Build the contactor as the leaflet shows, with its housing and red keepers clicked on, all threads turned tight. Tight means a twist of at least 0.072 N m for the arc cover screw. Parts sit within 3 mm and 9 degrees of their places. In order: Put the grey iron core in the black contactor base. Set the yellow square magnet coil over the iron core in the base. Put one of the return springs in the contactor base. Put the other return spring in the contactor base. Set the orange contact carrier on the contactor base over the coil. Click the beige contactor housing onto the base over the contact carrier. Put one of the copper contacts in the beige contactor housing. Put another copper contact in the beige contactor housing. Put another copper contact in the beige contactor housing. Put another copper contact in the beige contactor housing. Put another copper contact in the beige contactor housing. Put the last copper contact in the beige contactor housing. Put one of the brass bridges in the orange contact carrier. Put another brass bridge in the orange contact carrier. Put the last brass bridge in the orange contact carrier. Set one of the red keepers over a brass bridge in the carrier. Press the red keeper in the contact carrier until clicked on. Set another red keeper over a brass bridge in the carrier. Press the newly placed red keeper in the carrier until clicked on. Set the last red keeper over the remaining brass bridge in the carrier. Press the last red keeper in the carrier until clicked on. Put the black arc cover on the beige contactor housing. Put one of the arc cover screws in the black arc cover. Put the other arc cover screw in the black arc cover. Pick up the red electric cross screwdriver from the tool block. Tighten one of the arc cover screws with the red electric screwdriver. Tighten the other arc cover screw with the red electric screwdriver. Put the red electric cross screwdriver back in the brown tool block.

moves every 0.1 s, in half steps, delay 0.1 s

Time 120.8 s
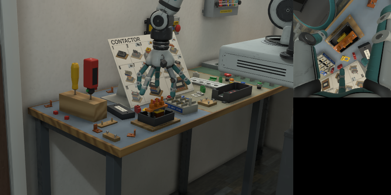C518 R517604606501600501440500580125t500429647i613464629m541557647r458557647l387463629e564454583

R544518564500576500500
R546518564500576502500
R548518564502576502500
R548518564502576500500
R546518562500576500500
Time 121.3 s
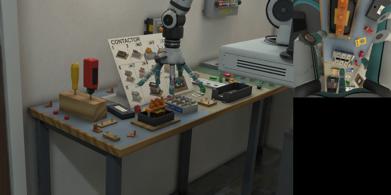C518 R529607623500600500506500600125t500429647i613464629m541557647r458557647l387463629e568455594

R546518562500576502500
R546520564502576500500
R544528560502572500500
R532542541502552500500
R520552522500528500500
